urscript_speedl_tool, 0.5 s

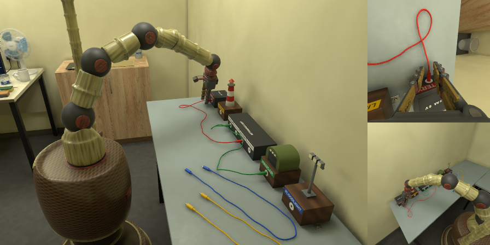R 123 609 1473, -7 91 41, -19 -42 89, 26. Base. Camera 1452, -1 46 89, 100 1 0

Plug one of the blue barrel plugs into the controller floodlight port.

speedl(in_tool([0.048, -0.087, -0.109, 0.16, -0.26, -0.24]), a=5)
rq_move(169)
set_base([0.000, 0.000, 0.000])
